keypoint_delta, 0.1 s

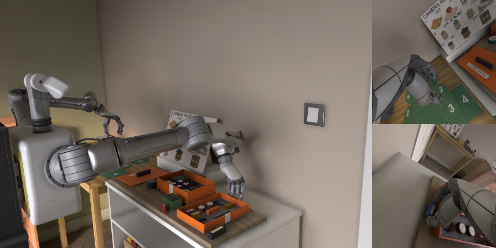R 187 609 1308, -5 99 11, 43 12 -89, 28, tips 13 20 134, 16 82 136, 7 47 80, -11 44 71. L -430 429 1801, 0 100 0, -83 0 -56, 54, tips 13 -16 134, 25 -86 135, 6 -86 135, -11 -87 131. Base. Camera 665, -1 21 98, 100 4 0

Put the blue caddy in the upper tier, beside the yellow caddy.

R499507500504501492497499507t501507500i500493500m500500499r500500500 L500500500497500498504500503t500500500i500500500m500500500r500500500 B500500500
